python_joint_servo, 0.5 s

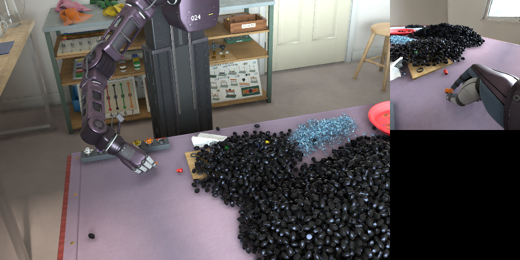R joints 8 53 -13 55 116 -64 -46, 404 -385 25, -13 60 -79, 98 21 0, 4, tips 13 27 105, 13 50 105, 6 37 60, -9 34 53, -18 33 48. Torso joints 665. Base. Camera 1402 -781 733, -76 42 -49, 52 85 -7
arm.servo_j([0.142, 0.931, -0.227, 0.960, 2.020, -1.114, -0.794])
arm.gripper.move(0.004)
arm.move_thumb(0.013, 0.027, 0.105)
arm.move_index(0.013, 0.050, 0.105)
arm.move_middle(0.006, 0.037, 0.060)
arm.move_ring(-0.009, 0.034, 0.053)
arm.move_little(-0.018, 0.033, 0.048)
torso.move(0.665)
base.move(0.000, 0.000, 0.000)

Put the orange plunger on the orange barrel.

arm.servo_j([-0.129, 1.064, -0.089, 1.392, 1.822, -0.869, -0.470])
arm.gripper.move(0.000)
arm.move_thumb(0.013, 0.030, 0.104)
arm.move_index(0.013, 0.047, 0.105)
